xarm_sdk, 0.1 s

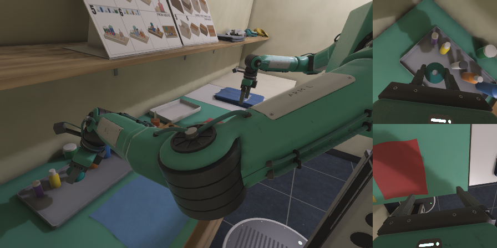R 446 -366 163, 0 0 -100, 0 -100 0, 110. L 723 485 89, 41 28 -87, 55 -83 0, 47. Base. Camera 237 743 546, 39 -79 -48, -86 -49 10
right.set_servo_cartesian([446.2, -366.2, 162.9, -180.0, 0.1, 0.0])
right.set_gripper_position(850)
left.set_servo_cartesian([723.4, 485.3, 89.5, -179.7, -29.7, 33.5])
left.set_gripper_position(361)
base.move(0.0, 0.0, 0.0)

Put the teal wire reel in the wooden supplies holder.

right.set_servo_cartesian([446.2, -366.4, 162.8, -180.0, 0.1, 0.0])
left.set_servo_cartesian([723.0, 456.9, 93.7, -179.7, -29.9, 30.2])
left.set_gripper_position(284)
base.move(0.0, -0.1, 0.0)
